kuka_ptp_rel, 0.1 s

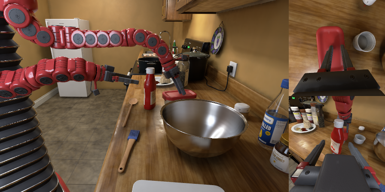R joints -24 13 -23 17 3 -16 -39, 486 473 160, 28 92 -29, 96 -29 0, 80. L joints 67 29 -14 2 -3 -22 -156, 620 688 81, 35 30 -89, 86 -48 17, 25. Torso joints 737. Camera 1067 -11 374, -67 65 -37, 70 72 0

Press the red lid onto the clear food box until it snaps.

L: PTP_REL {A1 -0.40, A2 0.01, A3 0.27, A4 -0.11, A5 0.10, A6 0.14, A7 -0.15}
L: GRIP(25.4)
